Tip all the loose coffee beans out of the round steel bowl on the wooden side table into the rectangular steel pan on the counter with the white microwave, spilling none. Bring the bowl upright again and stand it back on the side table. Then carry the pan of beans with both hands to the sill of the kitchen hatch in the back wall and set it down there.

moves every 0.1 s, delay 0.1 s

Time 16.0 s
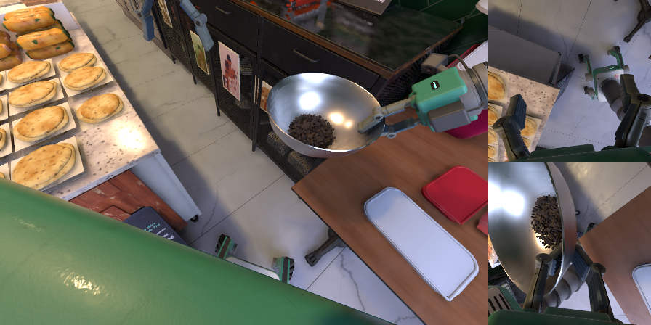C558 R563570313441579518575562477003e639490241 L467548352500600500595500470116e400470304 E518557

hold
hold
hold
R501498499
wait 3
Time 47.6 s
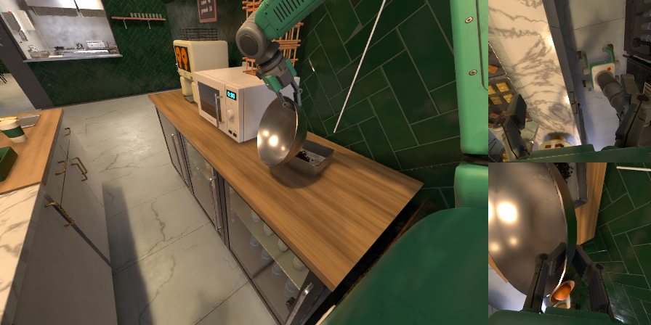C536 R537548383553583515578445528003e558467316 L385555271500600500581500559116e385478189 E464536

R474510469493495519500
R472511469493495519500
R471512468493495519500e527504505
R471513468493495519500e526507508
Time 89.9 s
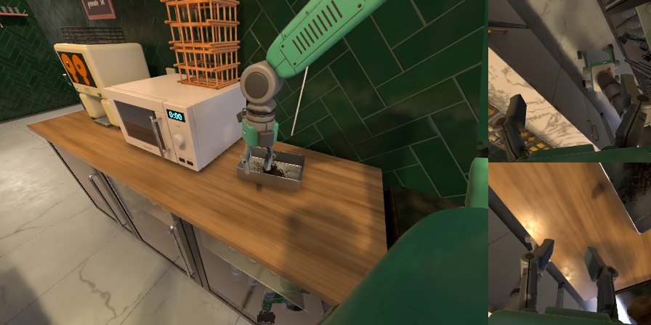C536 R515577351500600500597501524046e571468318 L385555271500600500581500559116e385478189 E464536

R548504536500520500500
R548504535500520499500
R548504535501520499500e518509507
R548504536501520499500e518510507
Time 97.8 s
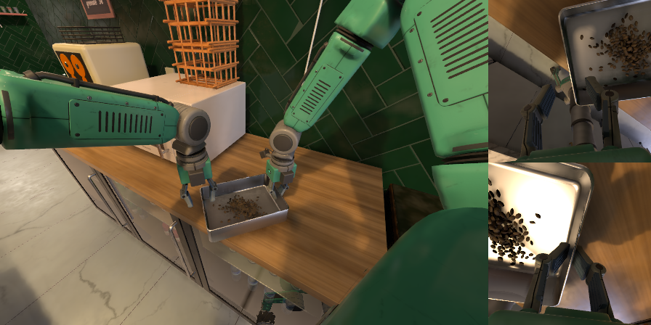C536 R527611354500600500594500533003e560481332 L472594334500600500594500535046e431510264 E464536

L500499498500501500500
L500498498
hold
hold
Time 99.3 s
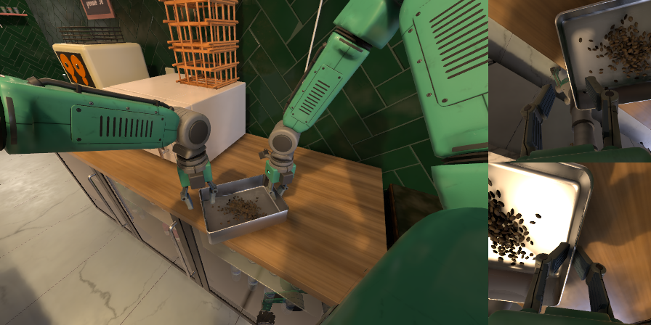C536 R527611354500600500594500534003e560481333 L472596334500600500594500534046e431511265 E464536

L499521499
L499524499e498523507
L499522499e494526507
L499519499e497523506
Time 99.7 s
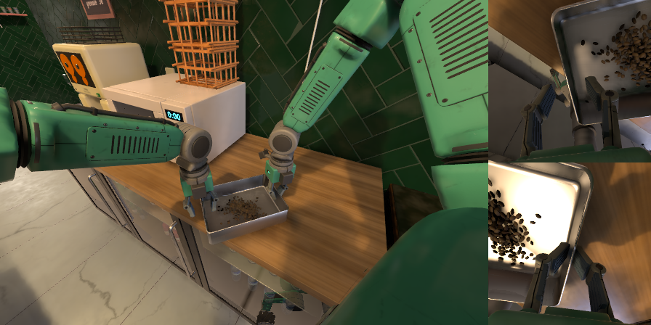C536 R527611354500600500594500534003e560481333 L472606334500600500594500534046e430518267 E464536

L499513499e500516504
L500508498e502511503
L500503498e502507502
Le503504501
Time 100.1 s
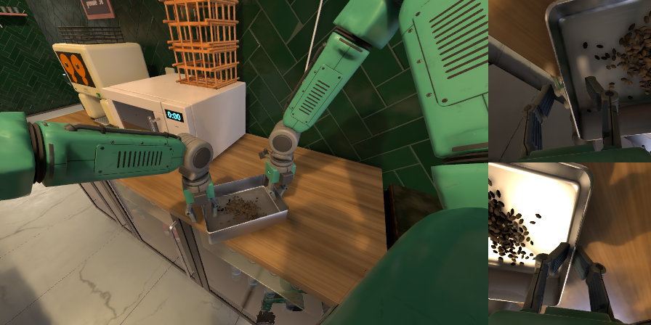C536 R527611354500600500594500534003e560481332 L472610334500600500594500534046e429522268 E464536

hold
L500498498500500500460
L500498498500500500460
L500498498500500500460
hold
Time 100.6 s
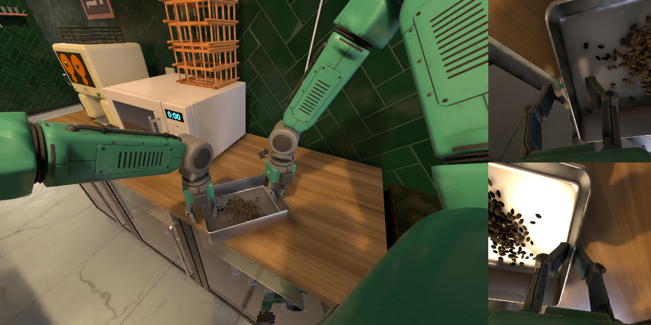C536 R527611354500600500594500534003e560481332 L471611334500600500594501534044e430522268 E464536

L500498498501500500463
hold
hold
hold
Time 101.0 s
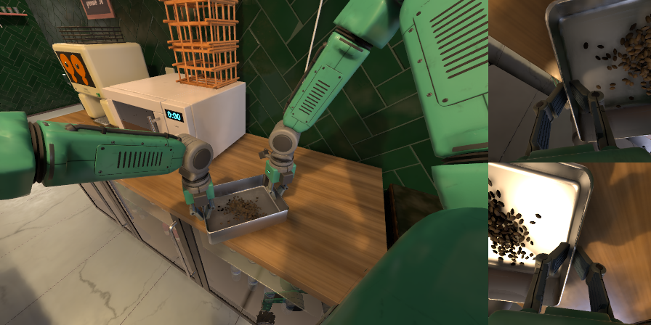C536 R528611354500600500594500534003e560481332 L472611334500600500594500534004e429521268 E464536

hold
hold
hold
hold
R500495498 L500495499
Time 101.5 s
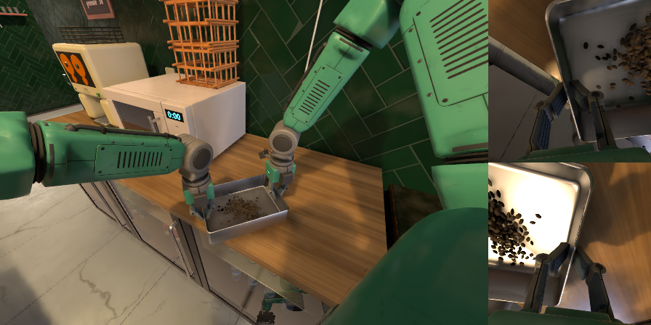C536 R528611354500600500594500534003e560481332 L472611334500600500594500534004e429521268 E464536

R500490498 L499490499
R499483498 L499483498
R497478497500499500500 L498478496
R492476493500498500500 L493476491500499500500
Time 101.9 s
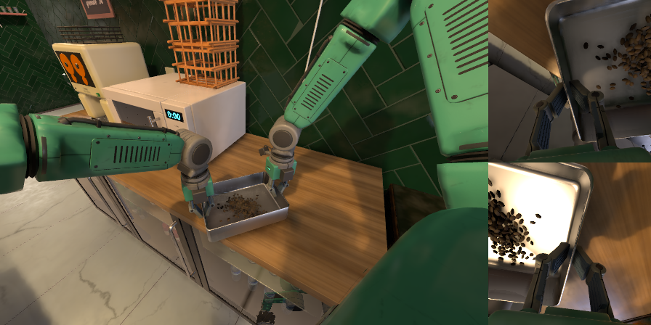C536 R527606354500600500594500534003e564478330 L471605334500600500594500534004e429518267 E464536

R484476489 L486476485500498500500
R474479484500496500500 L476479477500496499500e475480487
R465482479500495500500 L469482470500495499500e468479483
R459486476500494500500 L464486465500494500500e466479479
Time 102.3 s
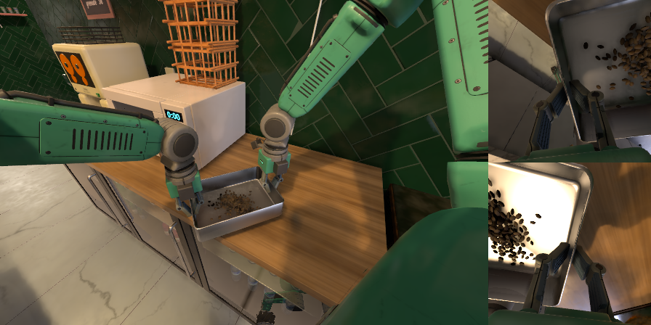C536 R518598348500600500592500538003e560474325 L463598326500600501592500538004e419508260 E464536

R455488474500493501500 L461489463500494500500
R455490473500493501500 L461490462499494500500
R455489473500493501500e473502498 L461489462499494500500e469482472
R455489473500493501500e474503498 L462489462499493500500e469484471
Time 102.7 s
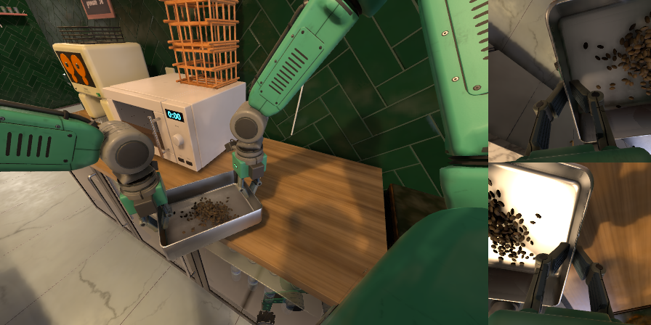C536 R500594339501600500589499546003e549473322 L447594311500600501589500546004e406498249 E464536

R455489474500493501500 L462490462499493500500e469486468
R455490473500493501500 L462490462499493500500e471487467
R455490473500493502500 L463490463499493500500e472489465
R459490475500493502500 L466490466499494500500
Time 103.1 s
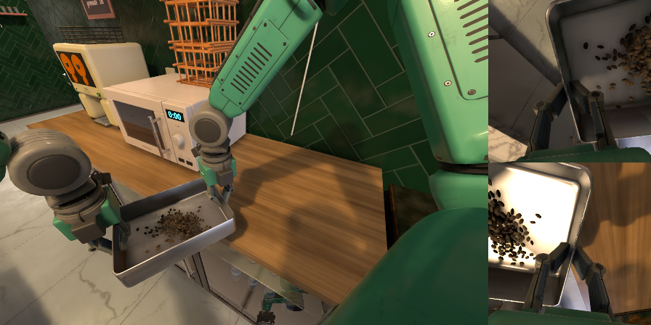C536 R482591329501600500584500554003e538473319 L432590296500600501584500554004e394491234 E464536

R465491479501494501500 L471492471499495500500
R475493485501496501500 L480493480499496500500
R484496490500497501500 L487495487
R493497495 L495497494499498499500
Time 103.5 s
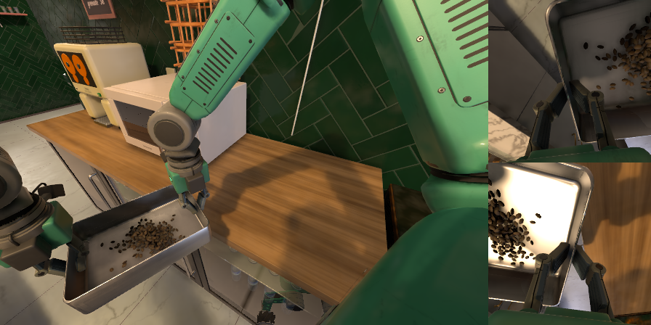C536 R472588323501600499581500559003e532474317 L423588288499600501581500559004e389488225 E464536

hold
hold
L503498501500500500500
hold
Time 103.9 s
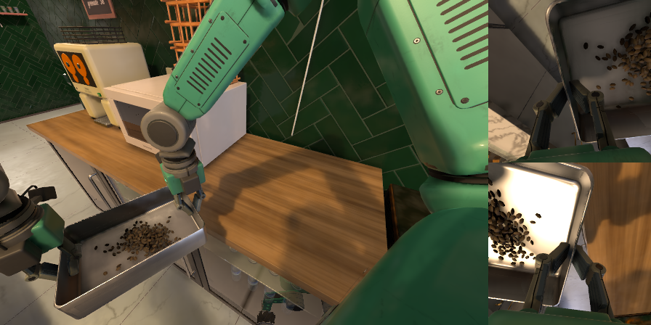C536 R471588322501600499581500559003e531475317 L423588287500600500581500559004e389488224 E464536

hold
E502500
E518497
E548492
E582486
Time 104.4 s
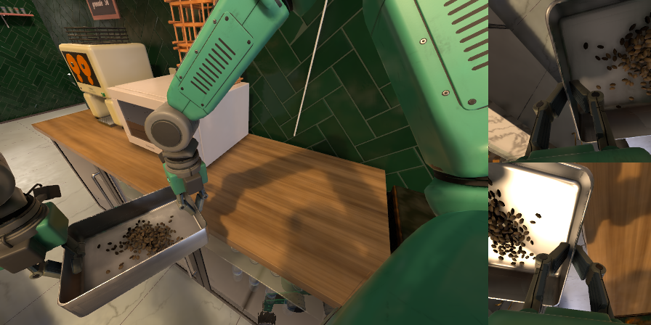C536 R476589324501600499584500554003e536475315 L426588291500600500584500554004e389488230 E467535

E607482
E614481
E600483
E569489
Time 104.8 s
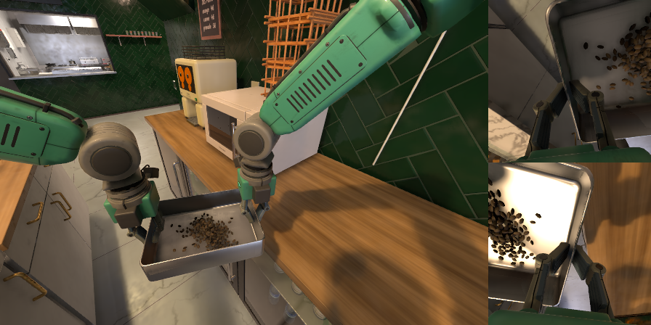C532 R514590326500600499598500519003e566476295 L455590315500600501598500519004e397489272 E490532

hold
hold
hold
hold
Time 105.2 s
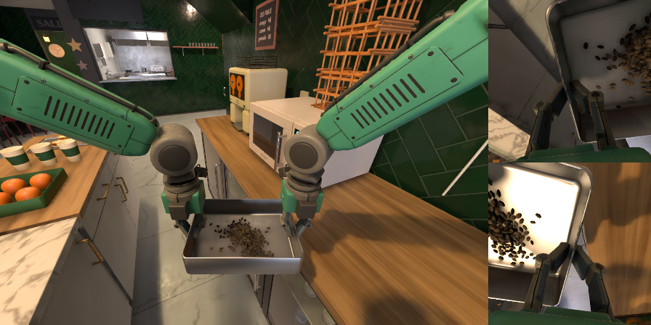C530 R531591322500600499600500501003e577477282 L471590322500600501600500501004e407490290 E500530

hold
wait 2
B504501506
B514503520
B526507537
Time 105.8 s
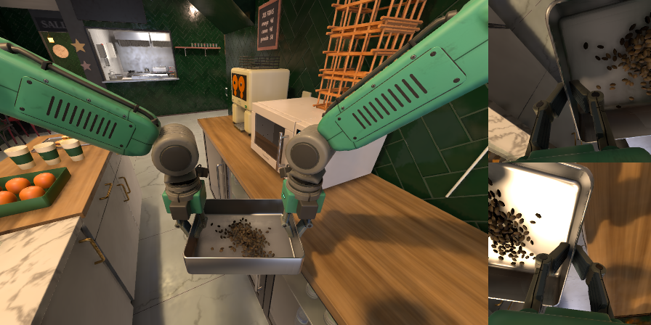C530 R531590322500600499600500501003e576477284 L471590322500600501600500500004e406490292 E500530

R498499503501499500500 B536510552
L497501504 B543513563
B549515571
B551516573
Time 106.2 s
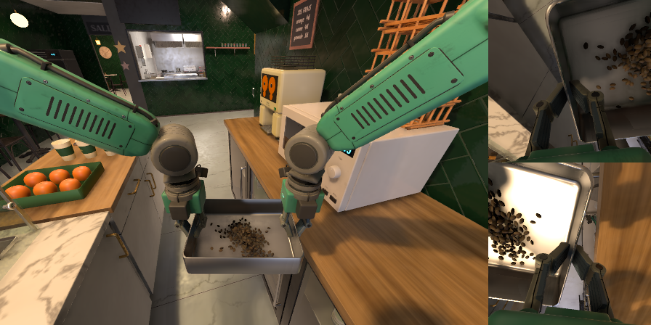C530 R530591322500600499600500501003e575477283 L470590322500600501600500501004e405490290 E500530

B549515571
B543513564
B536510553
B526507539
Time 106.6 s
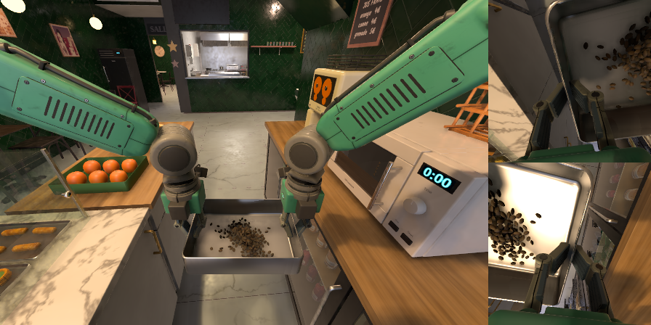C531 R531591322500600499600500501003e577476281 L471590321500600500600500500004e407490289 E500530

B515503522
B506501508
B504500500
B508500499
